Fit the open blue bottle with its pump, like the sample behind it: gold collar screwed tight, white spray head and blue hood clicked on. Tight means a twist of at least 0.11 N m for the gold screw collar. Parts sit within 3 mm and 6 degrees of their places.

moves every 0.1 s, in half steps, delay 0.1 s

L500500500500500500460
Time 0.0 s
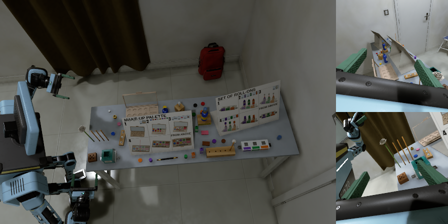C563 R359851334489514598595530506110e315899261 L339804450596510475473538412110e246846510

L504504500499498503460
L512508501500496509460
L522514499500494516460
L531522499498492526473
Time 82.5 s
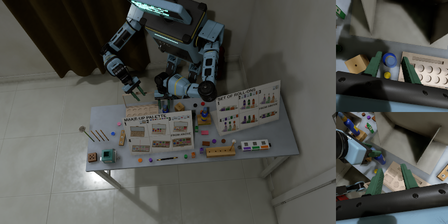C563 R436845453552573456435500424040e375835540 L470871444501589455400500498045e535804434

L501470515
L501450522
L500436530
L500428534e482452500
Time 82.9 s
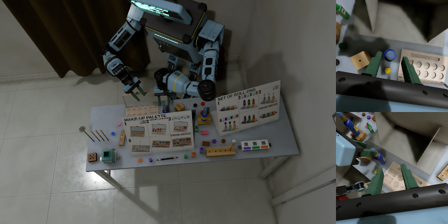C563 R436845453552573456435500424040e375835540 L470862448501589455400500498045e535802434

L501428531e480430504
L501442522e485438506
L500462516e489454508
L500484509e492474506
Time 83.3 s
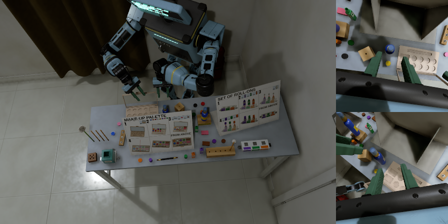C563 R436845453552573456435500424040e375835540 L470849454501589455400500498045e531789434

Le498492501
hold
hold
hold
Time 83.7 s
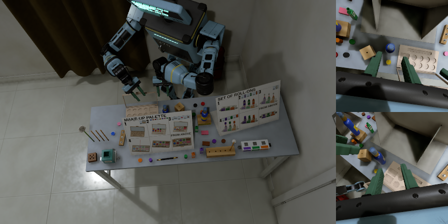C563 R436846453552573456435500424040e375836540 L470847455501589455400500498045e530786435

hold
hold
hold
hold
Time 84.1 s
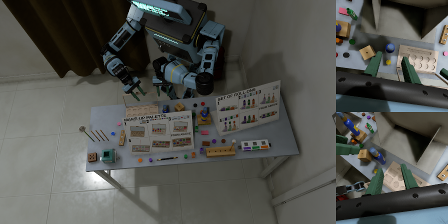C563 R436845453552573456435500424040e375835540 L470847455501589455400500498045e530786435

hold
hold
hold
hold
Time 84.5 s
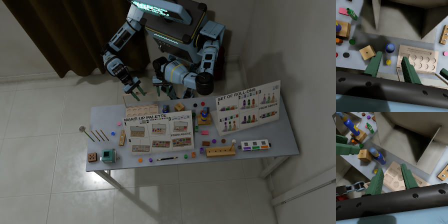C563 R436845453552573456435500424040e375835540 L470847455501589455400500498045e530786435

done
